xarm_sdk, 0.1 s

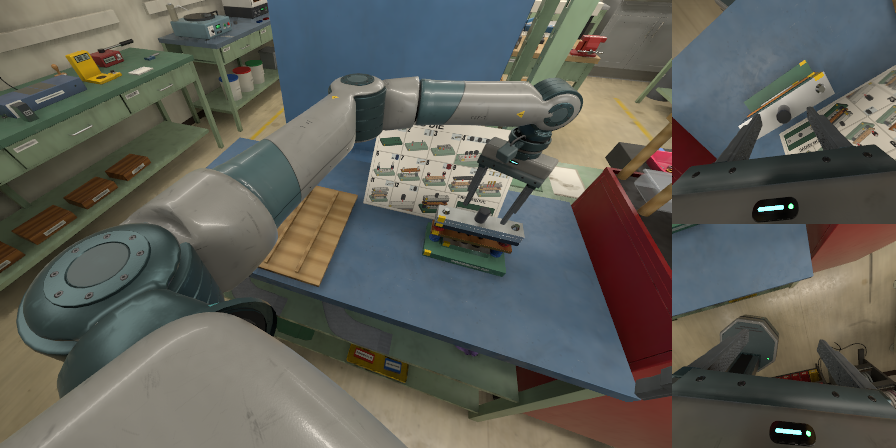R 439 -284 232, 0 0 -100, 0 -100 0, 128. L 705 78 176, 0 0 -100, 4 100 0, 84. Base. Head 42 48. Camera 115 51 637, 49 45 -75, 67 -74 0
right.set_servo_cartesian([439.2, -283.7, 232.4, -179.9, 0.1, 0.0])
right.set_gripper_position(850)
left.set_servo_cartesian([705.2, 78.2, 176.2, -179.9, -0.1, 177.6])
left.set_gripper_position(558)
base.move(0.0, 0.0, 0.0)
head.move(42.1, 48.4)

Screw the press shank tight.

right.set_servo_cartesian([439.1, -283.7, 232.5, -180.0, 0.1, 0.0])
left.set_servo_cartesian([697.3, 80.5, 226.1, -179.9, -0.2, 177.6])
